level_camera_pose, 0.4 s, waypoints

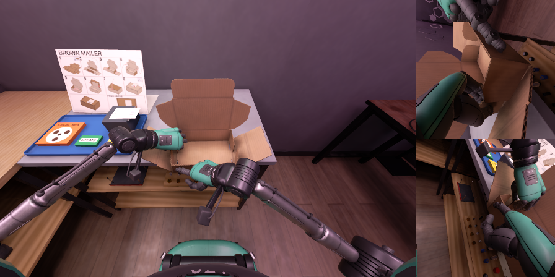R -25 457 184, -3 100 1, -77 -3 64, 0, tips 37 83 86, 29 142 98, 6 36 72, -9 33 67, -20 33 62. L -124 440 356, -2 77 64, -100 -1 -2, 0, tips 15 -38 123, 22 -51 124, 4 -51 123, -12 -51 122, -28 -51 110. Base. Head 0 41. Camera 1284, 0 75 66, 100 0 0
R494614296497600501423497564000t500500500i500500500m500500500r500500500l500500500 L469610339498577564400499498000t500500500i500500500m500500500r500500500l500500500 B500500500 E500500

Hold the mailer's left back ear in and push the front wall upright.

R494614297497600501424497564000i493504495r500500501l500501500 L469611338499554584400499499000t503484494i498511495m500503499r500502499
